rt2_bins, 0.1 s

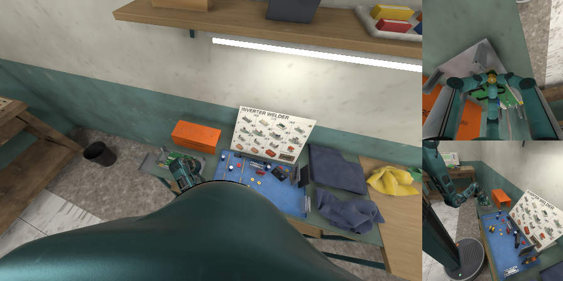R 374 195 42, 18 26 -95, -43 89 16, 16, tips 0 -20 152, 15 8 151, -11 7 151. Base. Camera 97 11 852, 53 10 -84, 19 -98 0

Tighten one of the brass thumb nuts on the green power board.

0 129 128 128 130 129 107 255 128 132 126 123 125 124 133 126 124 128 128 128
